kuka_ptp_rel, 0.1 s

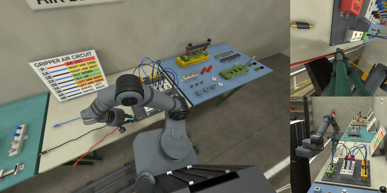R joints 23 -108 43 93 -40 98 -3, 275 163 75, 12 -62 -77, 86 -32 39, 12. Torso joints 735. Base. Head -13 55. Camera 10 153 708, 56 -13 -82, -22 -98 0

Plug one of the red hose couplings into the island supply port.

PTP_REL {A1 5.27, A2 -3.00, A3 -4.17, A4 3.74, A5 1.04, A6 -3.28, A7 2.94}
GRIP(0.0)
